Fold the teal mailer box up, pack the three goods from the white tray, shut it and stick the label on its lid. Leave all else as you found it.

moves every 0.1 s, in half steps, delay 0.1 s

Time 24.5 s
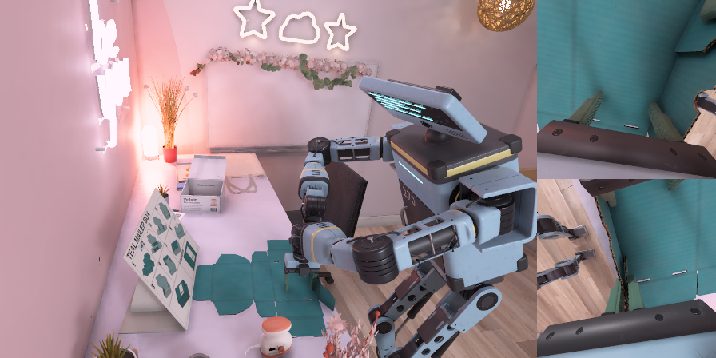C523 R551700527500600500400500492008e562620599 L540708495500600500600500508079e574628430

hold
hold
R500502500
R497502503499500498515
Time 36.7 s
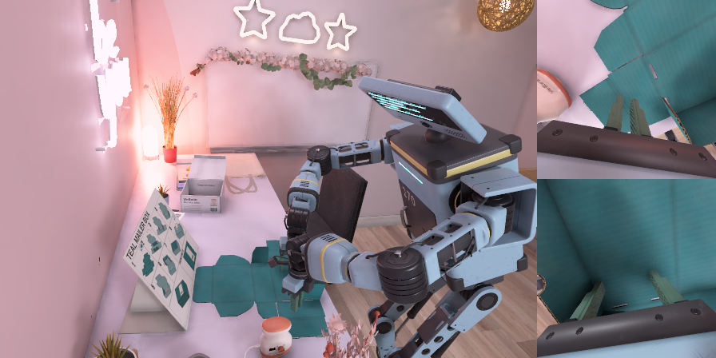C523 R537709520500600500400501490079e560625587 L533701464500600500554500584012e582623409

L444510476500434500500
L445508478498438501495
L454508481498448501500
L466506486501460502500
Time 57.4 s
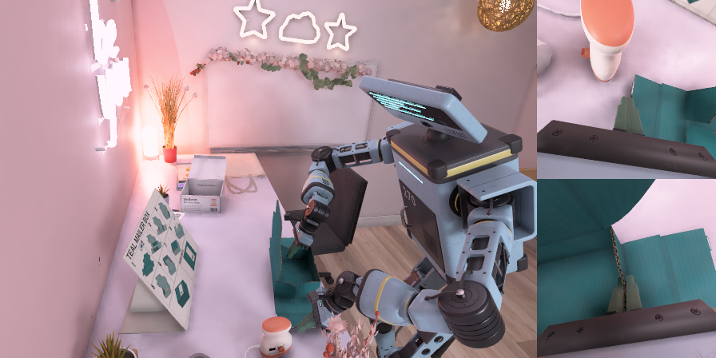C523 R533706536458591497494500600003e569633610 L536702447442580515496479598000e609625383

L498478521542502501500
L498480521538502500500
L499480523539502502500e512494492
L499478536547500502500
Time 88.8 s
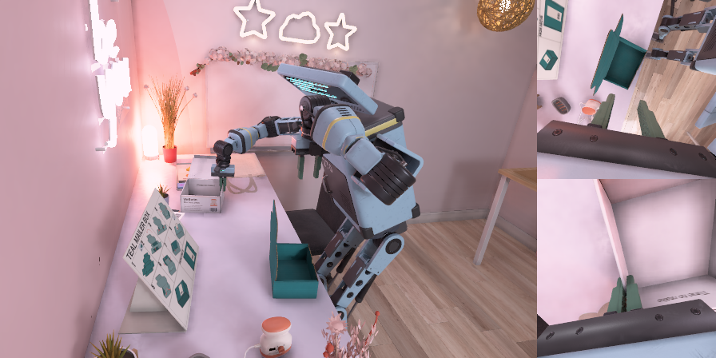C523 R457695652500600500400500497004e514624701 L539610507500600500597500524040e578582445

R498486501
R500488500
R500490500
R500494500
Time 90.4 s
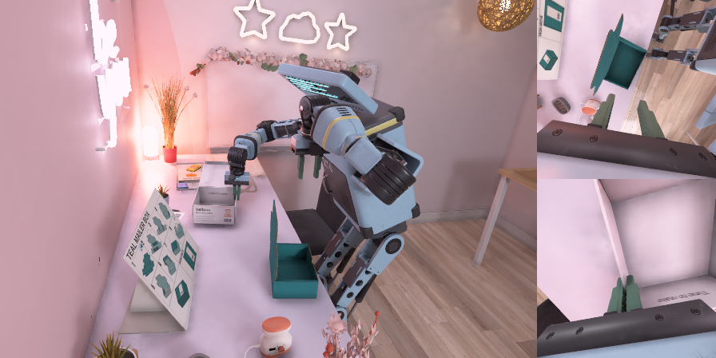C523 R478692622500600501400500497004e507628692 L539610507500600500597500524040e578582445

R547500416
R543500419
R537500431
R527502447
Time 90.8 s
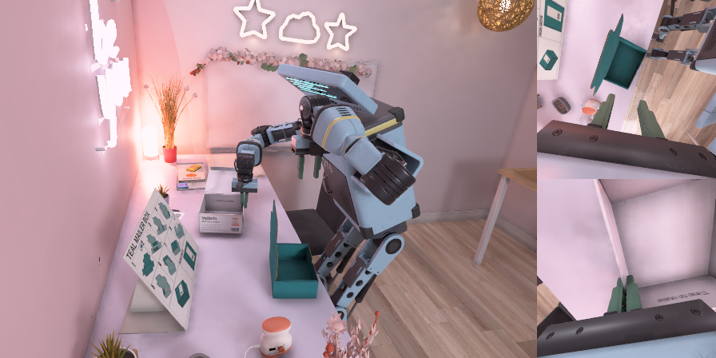C523 R487692604500600500400500498004e501633679 L539610507500600500597500524040e578582445

R514512472
R504522492500500500526
R500516500
hold
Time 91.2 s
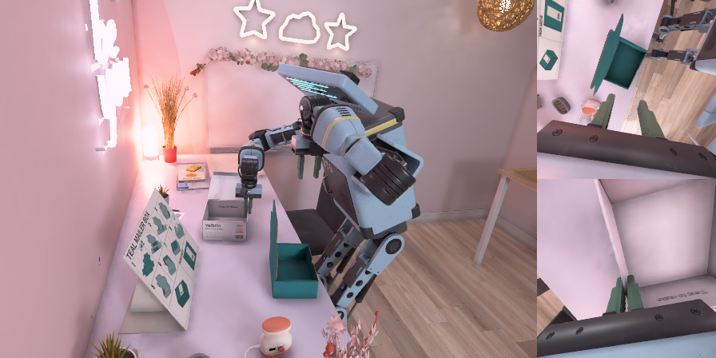C523 R491695597500600500400500498013e500636673 L539610507500600500597500524040e578582445

hold
R500498500
R500482500
R500462500
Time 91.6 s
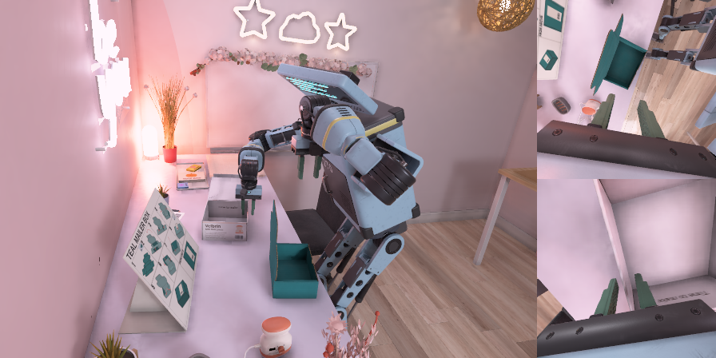C523 R491695597500600500400500498030e500636673 L539610507500600500597500524040e578582445

R500452500
R499450503
R495438510
R489422518e492456515
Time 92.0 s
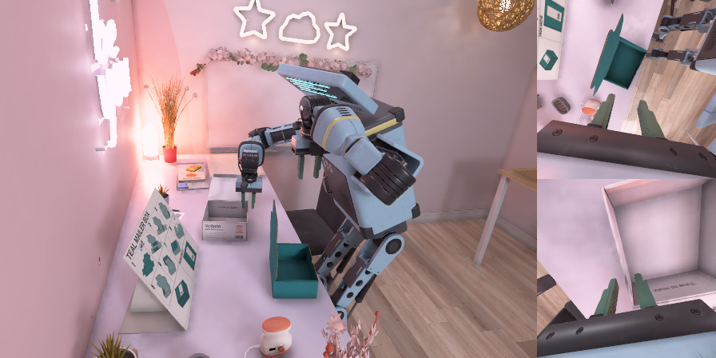C523 R491686597500600500400500497030e499632673 L539610507500600500597500524040e578582445

R479410534e497446528
R468408550500502500505
R455426569498512501500
R443446583495524504507
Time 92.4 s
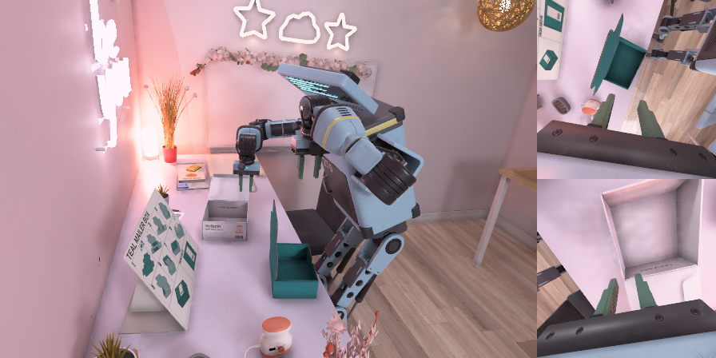C523 R486668604499600500400499498034e498622679 L539610507500600500597500524040e578582445

R438460594493534504500
R436466596491540505507
R436468594492544507500
R436468594492544507506
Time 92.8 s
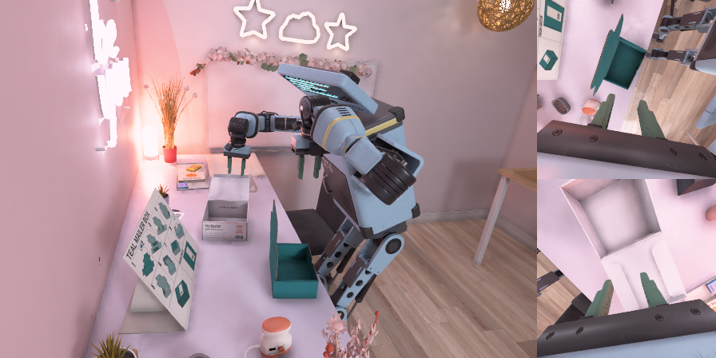C523 R473658623496600495402497521048e506616695 L539610507500600500597500524040e578582445

R436468594492544507500e541476548
R436468594492544507507e536476539
R436468594492544507500
R436468594492542507507
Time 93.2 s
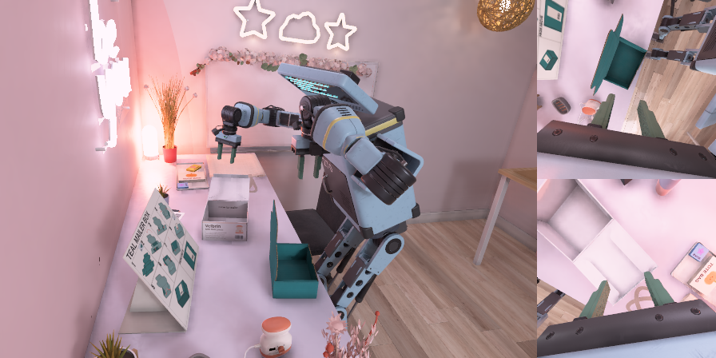C523 R460651643489599491415495552061e515612705 L539610507500600500597500524040e578582445

R436468594492542507500
R436466594492544507506
R438468594492544509500
R438468594492544509507
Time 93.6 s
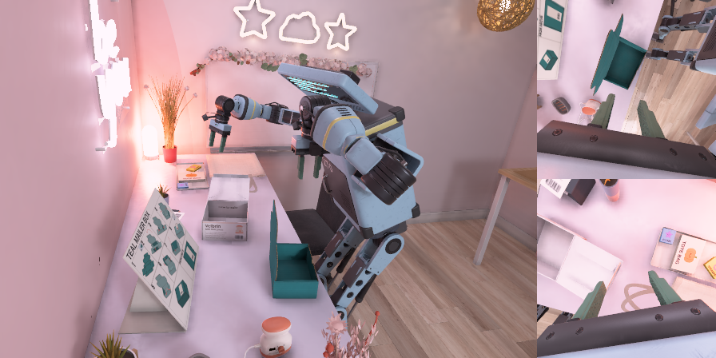C523 R446644664481598490436496577074e519609709 L539610507500600500597500524040e578582445

R436468594492544507500
R437468592492542507504e486484490
R447474576494534506500
R461480555497526505500
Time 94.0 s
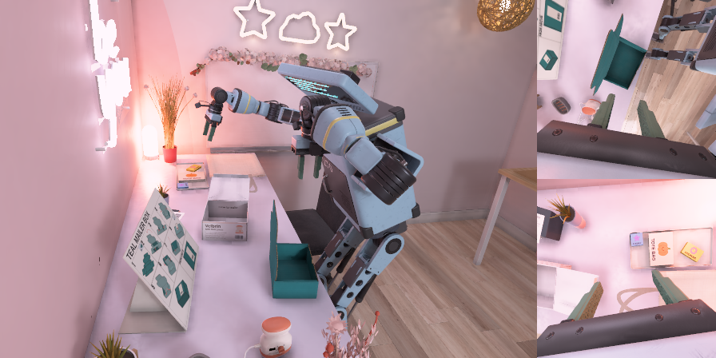C523 R432637684473596491465499593085e518607708 L539610507500600500597500524040e578582445

R480490529499514503500
hold
hold
hold
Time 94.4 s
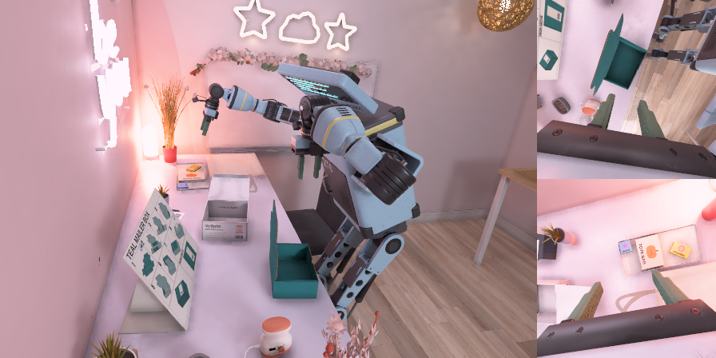C523 R427634692470595492476501597085e516606706 L539610507500600500597500524040e578582445

hold
R498500501
R498504501 L500504500
R499516498e495522497 L497514499e487526500
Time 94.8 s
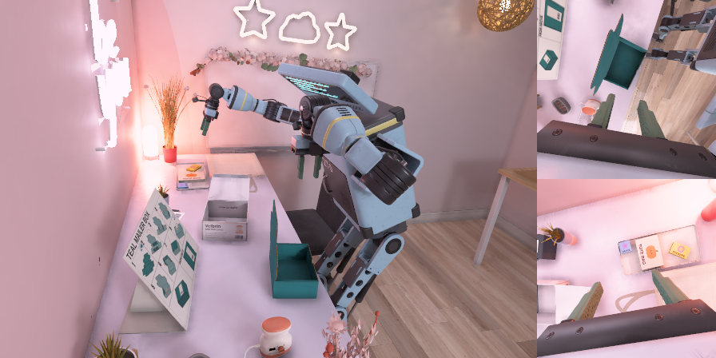C523 R427634692470595492476500597085e516606706 L539610507500600500597500524040e578582445

R499532498501502497500e493546498 L497528499499500498500e474552498
R500544500e489560497 L498540501e468568498
R498544501500500500500e492566501 L498544501e470572497
R500548500e496566501 L500548500500500500500e474574498
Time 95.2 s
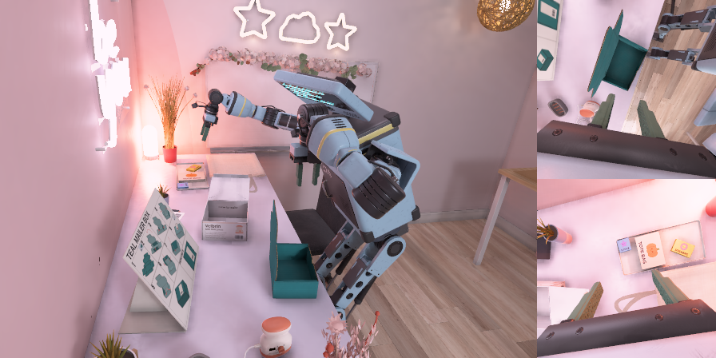C523 R427642691471596493477500597085e514614706 L539617507501600500597499524040e574591445

R503554501e496566501 L502552499e476572497
R500544500e496556501 L500546500e480562498
R500540500e496552499 L500542500e485554499
R500536500e496548499 L500536500e489544499
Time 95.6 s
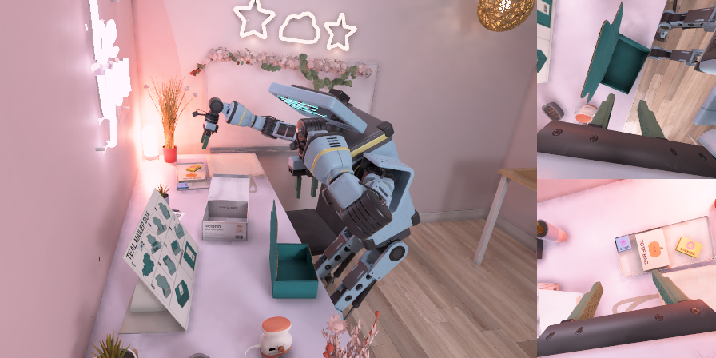C523 R427653691471595493476500597085e513628706 L539627507501600500597499524040e568606444

R500538500e496548499 L501538502e491542499
R500540500e496550499 L501540502e493544498
R500544500e496552499 L500544500e495546497
R500544500e496552499 L500544500e495546497
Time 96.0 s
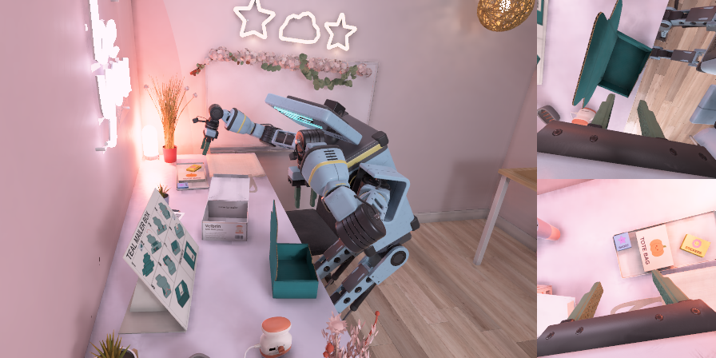C523 R427661691471595493476500597085e512638706 L539636507501600500597499524040e566616444

R500542500e496552499 L500544500e495546497
R500544500e497554499 L500546500e495546497
R499544498e497552499 L500544500e495546497
R500542500e497552499 L500542500501500502500e495544497
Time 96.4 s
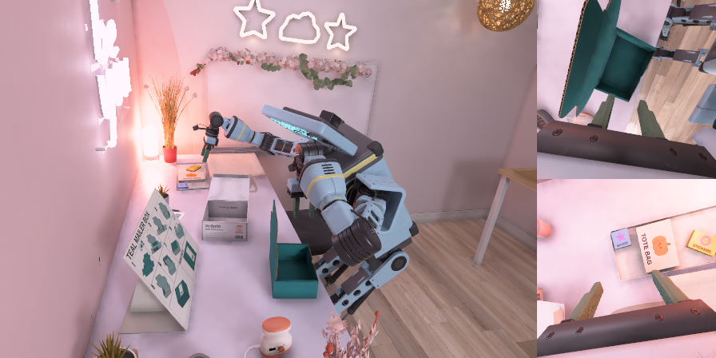C523 R427671692471595493476500597085e512650706 L539646507501600500597499524040e565626444

R500540500e496552499 L500542500e493544498
R500536500e495552497 L502536499e491540499
R499524498501500502500e492544496 L502524499e490532501
R500512500e494528496 L500512500
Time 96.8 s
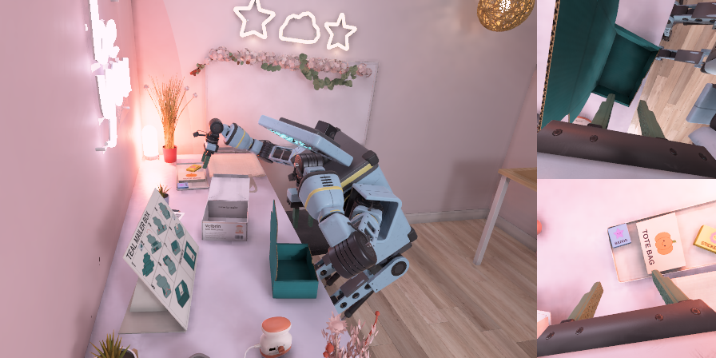C523 R427679692471595493476500597085e511661705 L539654507500600500597500524040e564635443

Re497510497
hold
R500502500
L500502500
hold
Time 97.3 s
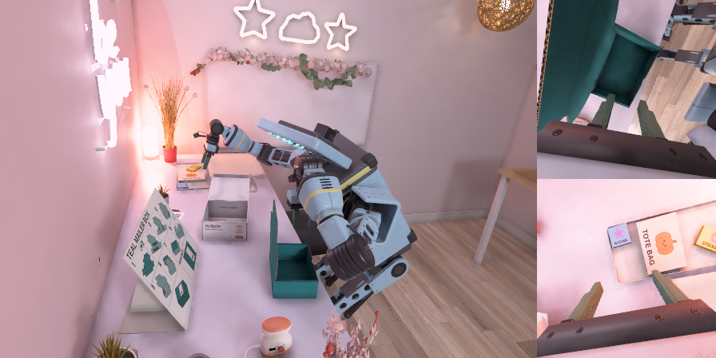C523 R427679691470595493476499597085e510664705 L539655507500600500597500524040e563637443

R486508496498500501495
R461522489499498503500
R436536483499496504494
R421542477497496505500
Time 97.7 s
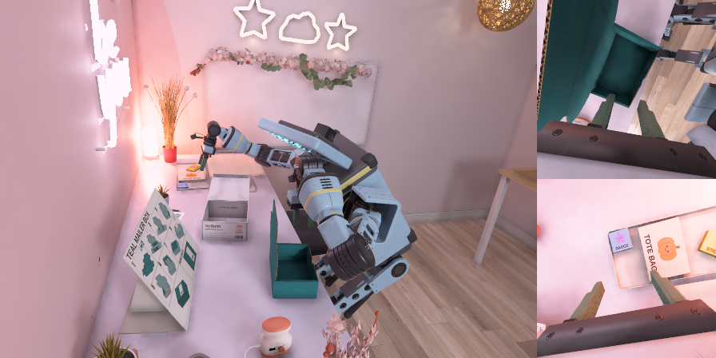C523 R421682690469595492475500597075e507665702 L539655507500600500597500524040e563637443

R415546477497496505494
R415548477500496506500
R431550480500496506497
R455550489500498506500
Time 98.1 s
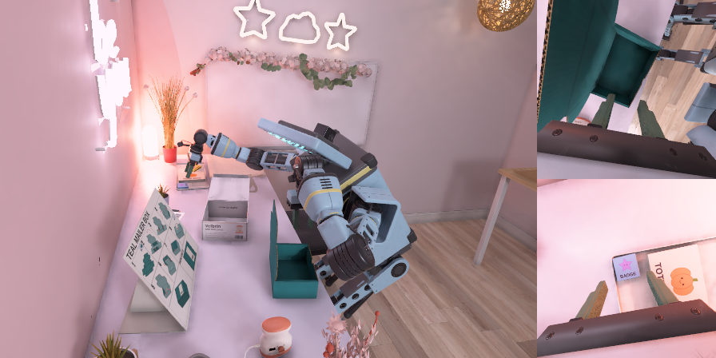C523 R404692685466594489472501596065e496665690 L539655507500600500597500524040e563637443

R478538497
R492518501
R497504499
hold
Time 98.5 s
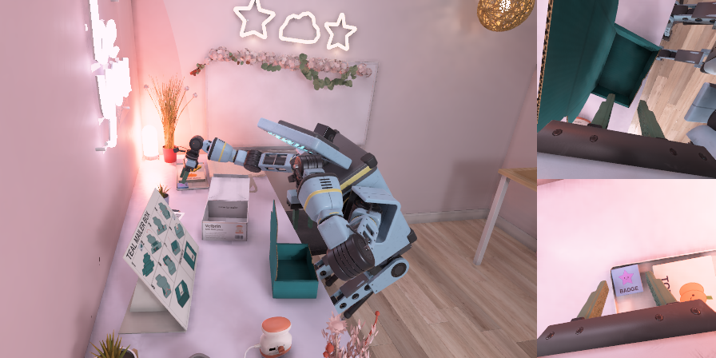C523 R399699684464593489472500596065e493666685 L539655507500600500597500524040e563637443

hold
hold
R498520501
R496538499500498500500
R496540499
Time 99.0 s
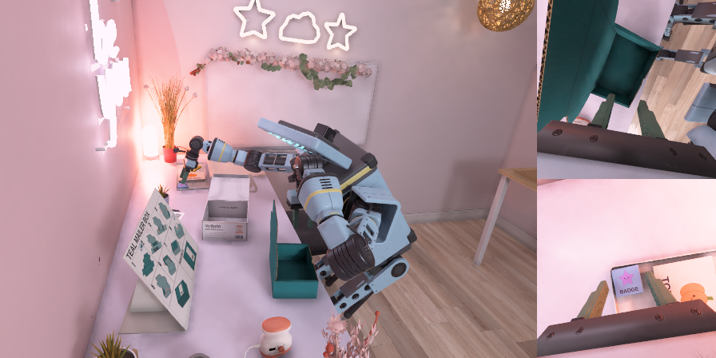C523 R399700684464593489472500596065e493667685 L539655507500600500597500524040e563637443

R498524501
R502512499
hold
hold
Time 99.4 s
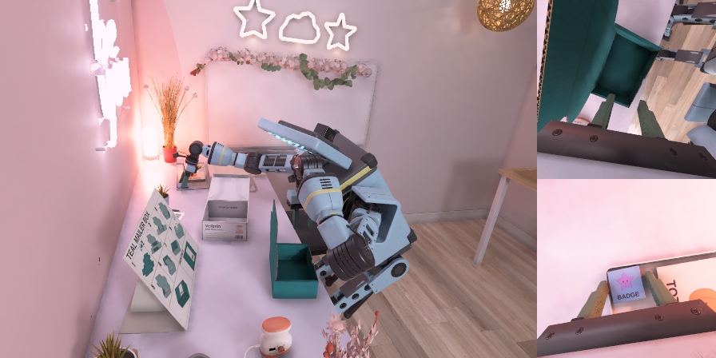C523 R399706684464593489471500596065e494669684 L539655507500600500597500524040e563637443

hold
hold
R501504502500500500484
hold
R499502503
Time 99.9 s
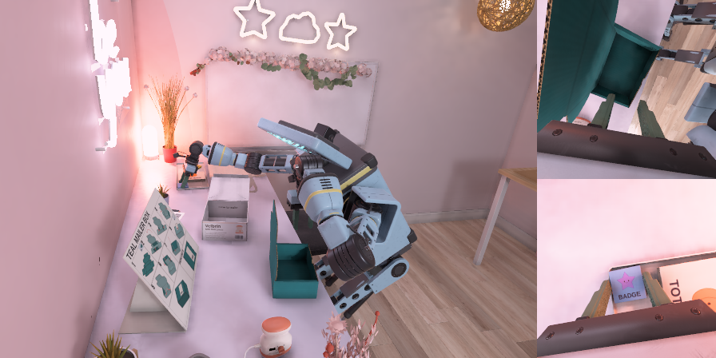C523 R399706684464592488471501596054e494669684 L539655507500600501597500524040e563637443

hold
hold
R501490502502500499495
R501476502
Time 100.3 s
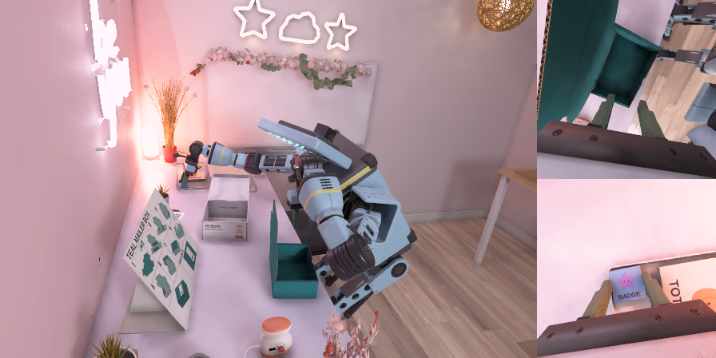C523 R399706684464593488471501596054e494669684 L539655507500600500597500524040e563637443

R505460509500502500500
R511454520
R523466545
R533488565
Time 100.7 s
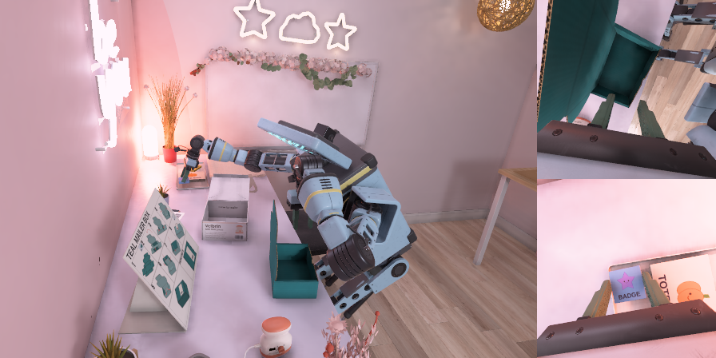C523 R400697687464593489472500596054e494666686 L539655507500600500597500524040e563637443

R541500577500502500500
R541500577
R541500577500502500500
R538502574
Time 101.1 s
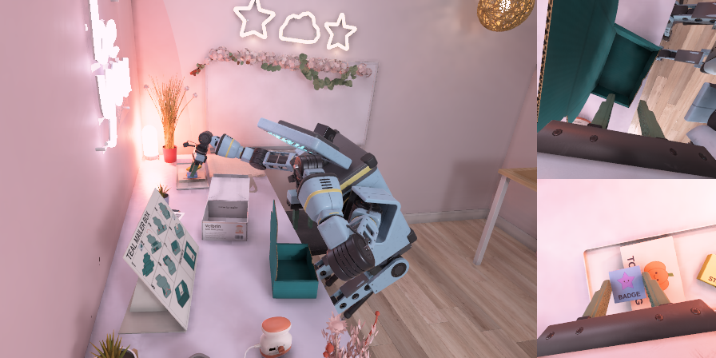C523 R409697704464593489473500596054e501667695 L539655507500600501597500524040e563637443

R532506559500502500500
R522510541
R511506520
hold
